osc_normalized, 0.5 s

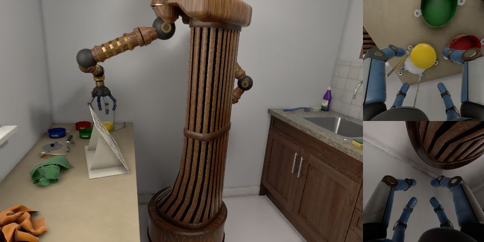R 131 -253 617, 24 1 -97, 81 54 21, 59, tips 0 -40 179, 39 0 178, 0 39 178, -39 0 178. L 630 228 948, -8 -3 -100, 37 93 -6, 131, tips 0 75 179, 76 0 179, 0 -76 179, -76 0 179. Base. Camera -817 1411 1447, 52 -80 -30, -83 -55 5

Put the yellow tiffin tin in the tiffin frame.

[0.000, 0.000, 0.000, 0.000, 0.000, 0.000, 0.39, 0.000, 0.000, 0.000, 0.000, 0.000, 0.000, 0.000, 0.000, 0.000, 0.000, 0.000, 0.000, -0.009, -0.004, -0.111, -0.001, 0.011, -0.002, -0.35, 0.000, 0.000, 0.000, 0.000, 0.000, 0.000, 0.000, 0.000, 0.000, 0.000, 0.000, 0.000, 0.000, 0.000, 0.000]
